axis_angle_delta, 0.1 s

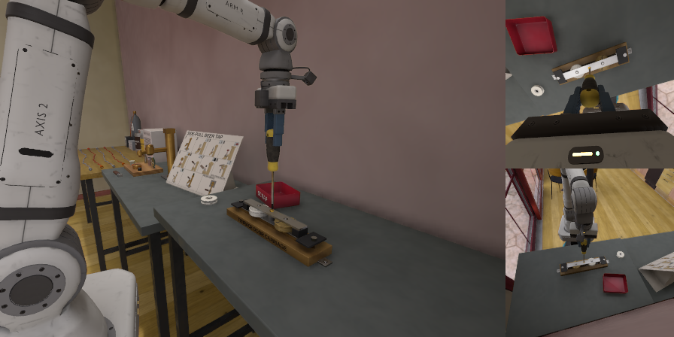R 503 127 1093, -1 1 -100, -1 -100 -1, 30. Camera 220 -402 1170, 39 89 -24, 92 -40 0

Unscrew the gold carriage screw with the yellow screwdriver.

position: 0.0 0.0 0.2; rotation: 0.00 0.00 -1.00 26.0; gripper: 2.1
